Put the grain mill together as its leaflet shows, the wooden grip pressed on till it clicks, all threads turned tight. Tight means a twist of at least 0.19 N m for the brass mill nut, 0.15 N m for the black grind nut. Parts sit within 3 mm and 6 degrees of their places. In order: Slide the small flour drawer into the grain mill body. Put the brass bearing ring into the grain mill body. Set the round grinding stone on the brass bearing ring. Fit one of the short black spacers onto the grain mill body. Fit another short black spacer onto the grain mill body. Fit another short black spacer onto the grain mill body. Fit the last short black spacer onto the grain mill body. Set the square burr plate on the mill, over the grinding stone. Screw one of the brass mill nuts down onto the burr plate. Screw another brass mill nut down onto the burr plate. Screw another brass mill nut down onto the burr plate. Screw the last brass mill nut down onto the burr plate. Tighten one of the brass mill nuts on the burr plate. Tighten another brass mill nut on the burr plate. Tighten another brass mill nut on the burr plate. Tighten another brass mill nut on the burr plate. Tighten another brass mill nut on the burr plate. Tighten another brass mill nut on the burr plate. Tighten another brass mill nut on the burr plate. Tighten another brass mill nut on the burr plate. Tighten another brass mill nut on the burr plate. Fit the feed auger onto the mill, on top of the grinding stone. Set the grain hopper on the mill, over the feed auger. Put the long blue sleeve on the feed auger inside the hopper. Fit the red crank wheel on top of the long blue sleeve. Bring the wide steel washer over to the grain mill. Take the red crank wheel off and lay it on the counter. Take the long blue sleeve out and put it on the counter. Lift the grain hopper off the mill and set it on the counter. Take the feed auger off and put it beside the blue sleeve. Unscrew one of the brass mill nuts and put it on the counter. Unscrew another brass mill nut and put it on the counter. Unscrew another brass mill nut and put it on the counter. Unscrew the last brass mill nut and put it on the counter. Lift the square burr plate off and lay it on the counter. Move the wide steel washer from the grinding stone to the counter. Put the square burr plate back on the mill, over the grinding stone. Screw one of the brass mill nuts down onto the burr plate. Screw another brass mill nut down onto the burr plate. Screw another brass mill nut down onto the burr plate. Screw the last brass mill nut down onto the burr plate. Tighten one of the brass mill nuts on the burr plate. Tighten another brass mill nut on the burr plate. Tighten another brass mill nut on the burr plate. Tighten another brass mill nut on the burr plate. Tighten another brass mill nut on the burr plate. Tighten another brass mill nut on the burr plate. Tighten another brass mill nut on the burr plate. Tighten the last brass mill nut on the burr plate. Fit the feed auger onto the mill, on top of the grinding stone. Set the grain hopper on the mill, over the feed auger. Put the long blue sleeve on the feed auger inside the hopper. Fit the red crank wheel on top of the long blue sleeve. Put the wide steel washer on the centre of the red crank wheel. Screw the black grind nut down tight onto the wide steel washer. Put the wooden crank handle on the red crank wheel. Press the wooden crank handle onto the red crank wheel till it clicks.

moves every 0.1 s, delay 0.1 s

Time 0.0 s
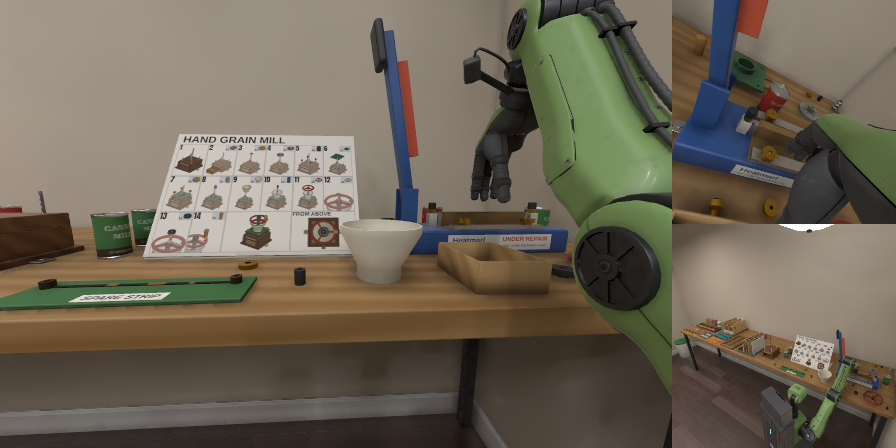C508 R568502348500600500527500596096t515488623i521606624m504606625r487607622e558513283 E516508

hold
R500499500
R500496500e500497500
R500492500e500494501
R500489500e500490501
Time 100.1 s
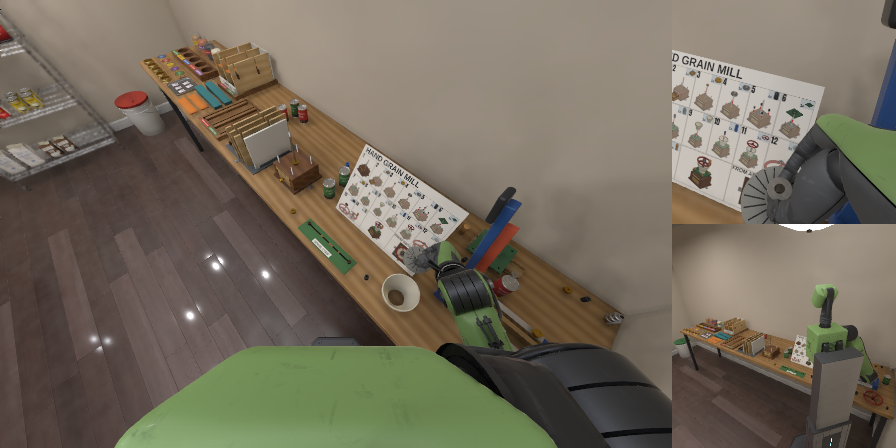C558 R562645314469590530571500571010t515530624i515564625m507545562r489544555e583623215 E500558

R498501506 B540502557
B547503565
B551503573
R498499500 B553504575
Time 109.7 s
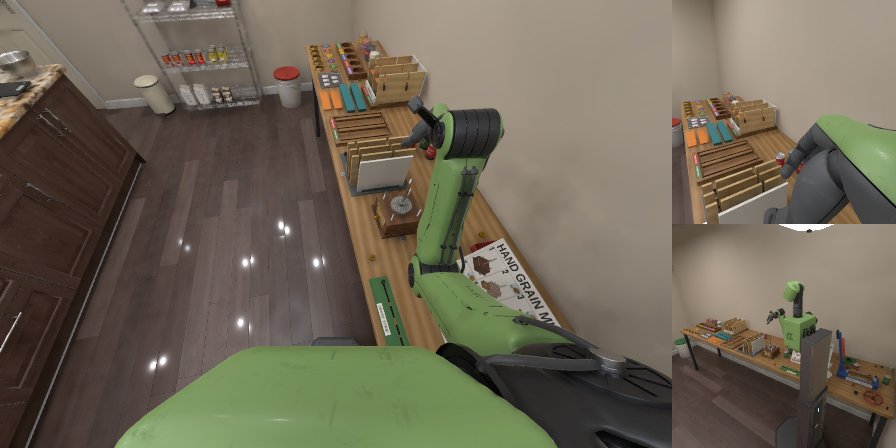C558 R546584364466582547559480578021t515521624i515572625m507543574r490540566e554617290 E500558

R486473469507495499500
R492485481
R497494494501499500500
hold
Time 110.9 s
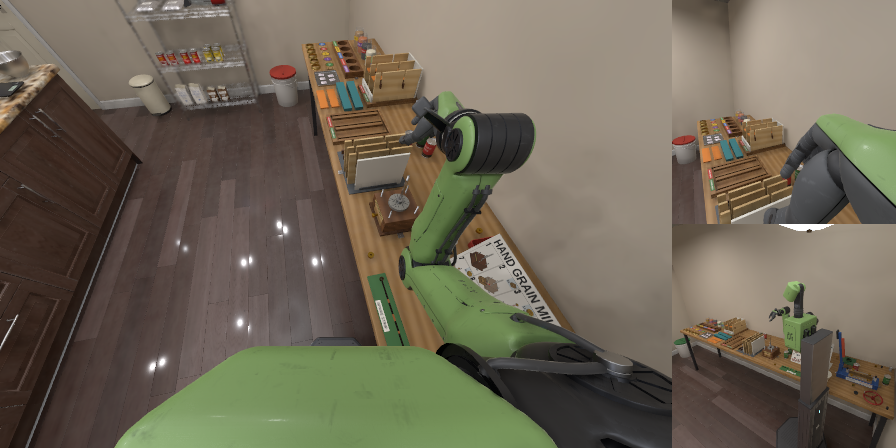C558 R541573351464578552553472580021t515521624i515572625m507543574r490540566e550615291 E500558

B446499510
B439498509
B435498507
B432498505
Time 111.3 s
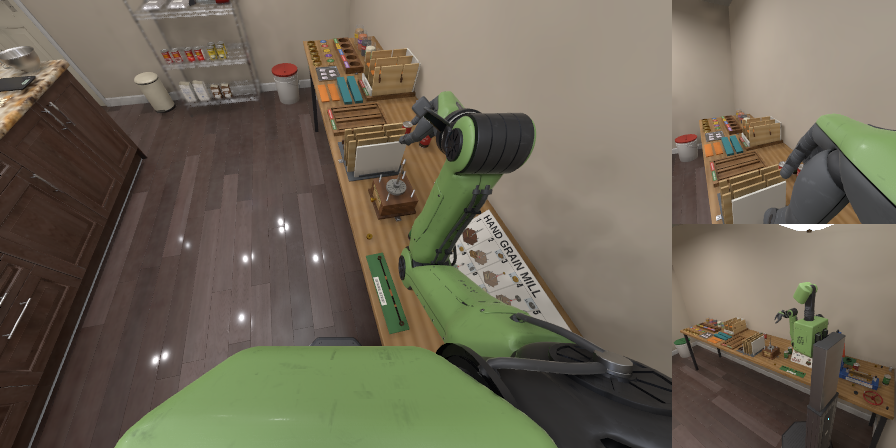C558 R541572352464578552553471579021t515521624i515572625m507543574r490540566e550615293 E500558

B433498503
B436498503
R499500500 B441498501
B448498499
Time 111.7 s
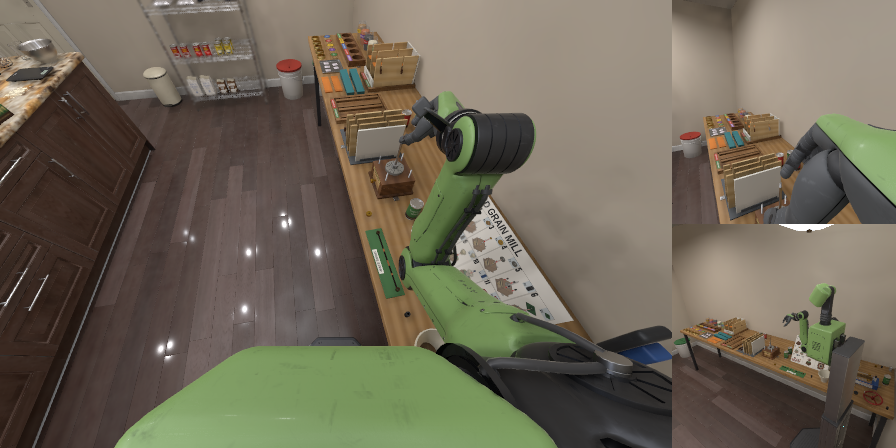C558 R541572352464577552554471579021t515521624i515572625m507543574r490540566e550615294 E500558

B457498499
B469498498
B481499497
B492499495
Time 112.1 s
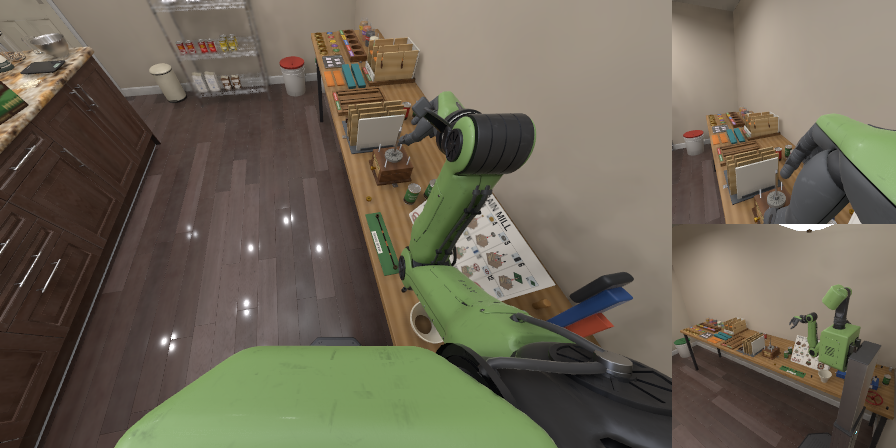C558 R541572352464577552553471579021t515521624i515572625m507543574r490540566e550615294 E500558

B499499492
B501499487
B501499478
R501499498 B500499469
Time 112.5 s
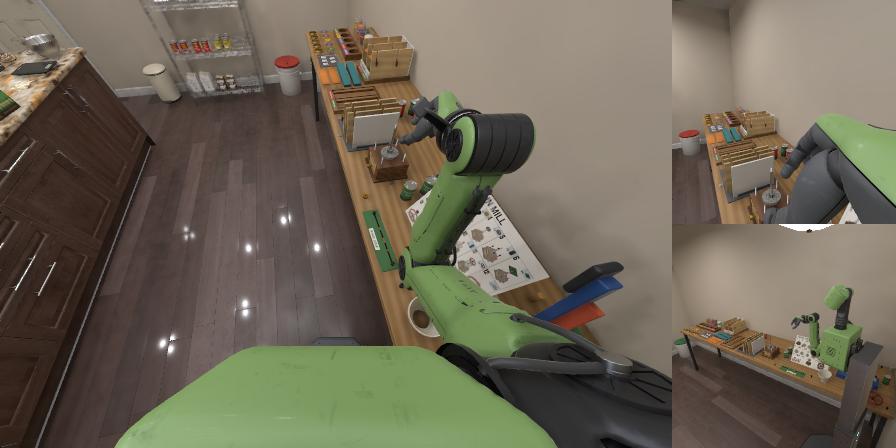C558 R541573352464578552553471579021t515521624i515572625m507543574r490540566e550615293 E500558

B500499460
B500499453
B500499445
B500499438
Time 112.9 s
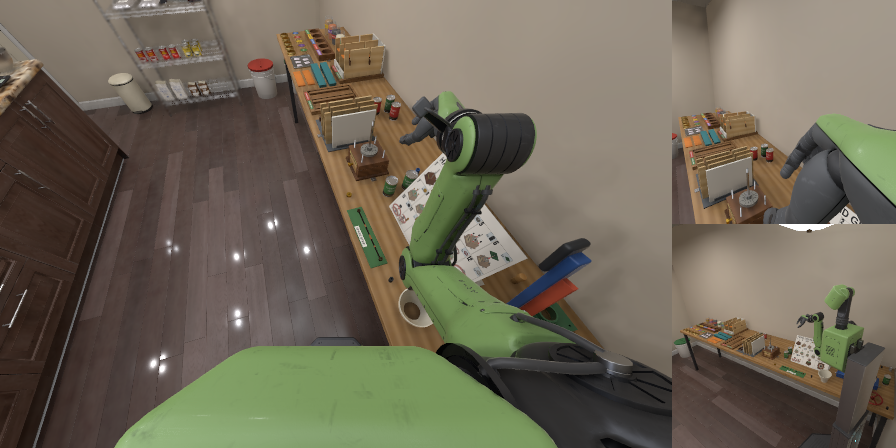C558 R541572352465578552554471579021t515521624i515572625m507543574r490540566e552615293 E500558

B500499432
R501500498 B500498427
B499498423
B499498419
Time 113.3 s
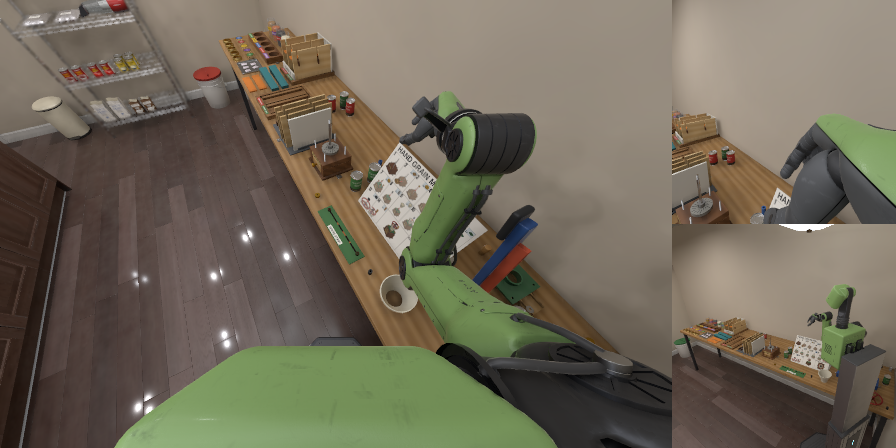C558 R541573351465578552554471579021t515521624i515572625m507543574r490540566e552615292 E500558

R500500500500500500500 B499498417
B500498415
B500498415
B499498416
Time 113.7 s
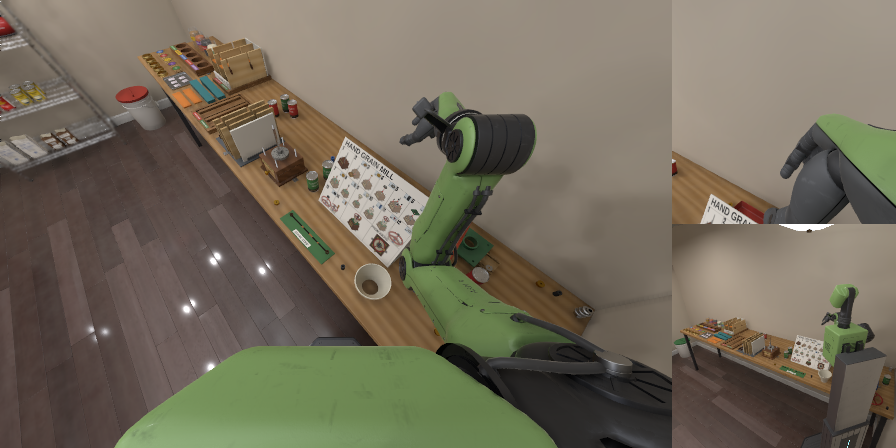C558 R541573352465578552554471579021t515521624i515572625m507543574r490540566e552615292 E500558

B499498418
R500499499 B499498420
B499498423
B499498428
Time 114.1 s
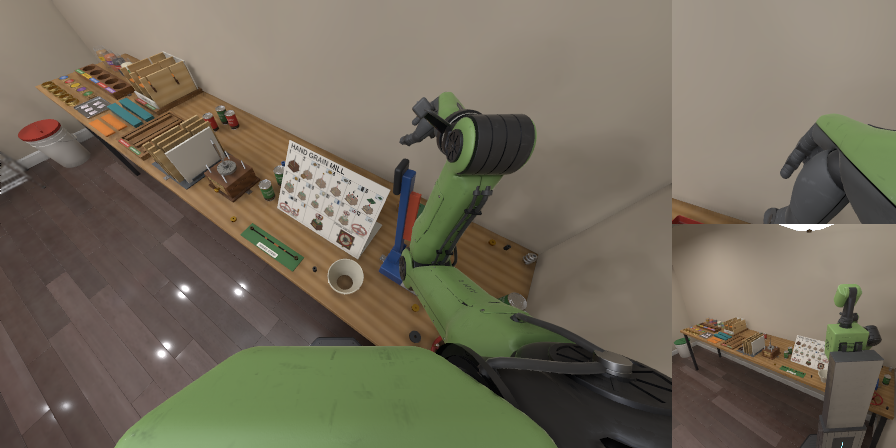C558 R541573352465578552554471579021t515521624i515572625m507543574r490540566e550615293 E500558

B499498433
B499498440
B498498447
R499500500 B498498454
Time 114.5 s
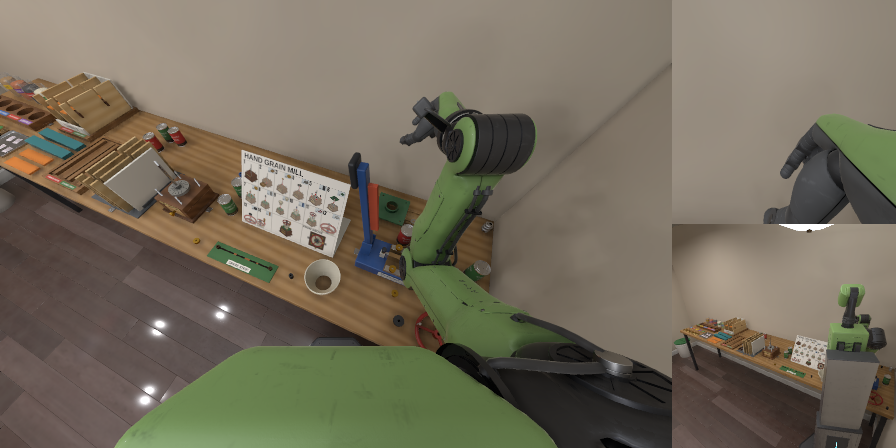C558 R541572351465578552554471579021t515521624i515572625m507543574r490540566e551615292 E500558

B498498461
R499500500 B499498470
B499498480
R499500501 B498498489
